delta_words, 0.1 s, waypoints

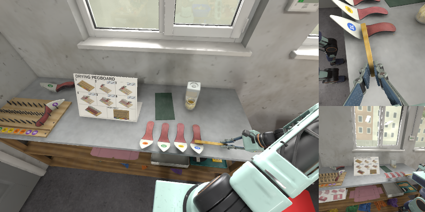R 382 723 332, -52 81 27, 12 -24 96, 13. Base. Head 6 49. Camera 757, 0 75 66, 100 0 0

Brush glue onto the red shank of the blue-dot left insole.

R right 23 up 1 near 3 tipleft 1 close 4 B501500500 E499500
